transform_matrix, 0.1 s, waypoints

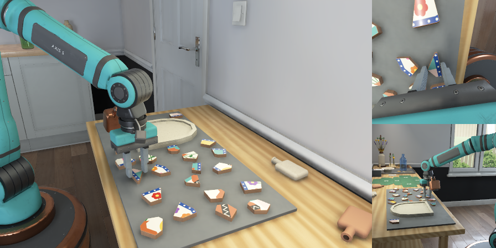R 237 -544 810, 0 0 -100, -97 24 0, 33. Camera -158 -1074 1204, 69 62 -38, 67 -75 0
matrix: -0.244 -0.970 0.000 0.237 -0.970 0.244 -0.001 -0.544 0.001 0.000 -1.000 0.810; gripper: 0.033

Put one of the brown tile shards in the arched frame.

matrix: -0.247 -0.969 0.006 0.237 -0.969 0.247 0.002 -0.544 -0.004 -0.005 -1.000 0.810; gripper: 0.027
